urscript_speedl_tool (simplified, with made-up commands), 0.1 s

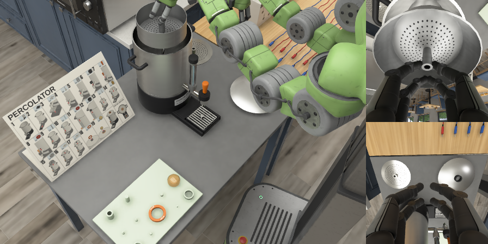R 217 987 1218, 0 100 0, 75 0 -67, 12, tips 19 -14 146, 18 14 147, -18 14 147, -18 -14 146. L -81 835 1062, -40 92 7, -19 -1 -98, 15, tips 18 15 146, 18 -16 146, -18 -4 147, -18 6 146. Base. Camera 1256, 1 81 59, 100 -1 0

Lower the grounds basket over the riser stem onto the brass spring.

right: speedl(in_tool([0.000, 0.000, 0.000, 0.00, 0.00, 0.00]), a=5)
right: rq_move(231)
right: set_thumb([0.000, 0.000, 0.000])
right: set_index([0.000, 0.000, 0.000])
right: set_middle([0.000, 0.000, 0.000])
right: set_ring([0.000, 0.000, 0.000])
left: speedl(in_tool([0.022, -0.010, 0.062, 0.00, 0.00, 0.00]), a=5)
left: rq_move(255)
left: set_thumb([0.000, 0.000, 0.000])
left: set_index([0.000, 0.000, 0.000])
left: set_middle([0.000, 0.000, 0.000])
left: set_ring([0.000, 0.000, 0.000])
set_base([0.000, 0.000, 0.00])
